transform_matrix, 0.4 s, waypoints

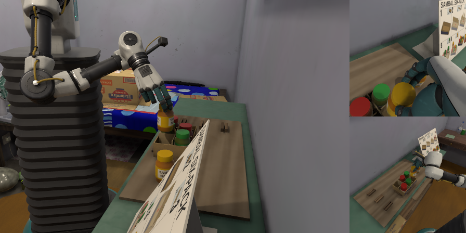R 382 -423 185, 39 1 -92, 11 -99 4, 37, tips 14 19 125, 24 71 125, 6 71 125, -10 43 56, -22 42 51. Base. Camera 263 -1209 450, 18 92 -36, 98 -17 4
matrix: 0.914 0.114 0.390 0.382 0.119 -0.993 0.010 -0.423 0.388 0.037 -0.921 0.185; gripper: 0.037; thumb: 0.014 0.019 0.125; index: 0.024 0.071 0.125; middle: 0.006 0.071 0.125; ring: -0.010 0.043 0.056; little: -0.022 0.042 0.051
base: 0.000 0.000 0.000

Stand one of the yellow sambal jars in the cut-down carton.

matrix: 0.914 0.113 0.389 0.380 0.118 -0.993 0.011 -0.421 0.387 0.036 -0.921 0.164; gripper: 0.022; thumb: 0.017 0.042 0.119; index: 0.023 0.061 0.122; middle: 0.006 0.059 0.121; ring: -0.010 0.042 0.056; little: -0.021 0.041 0.052
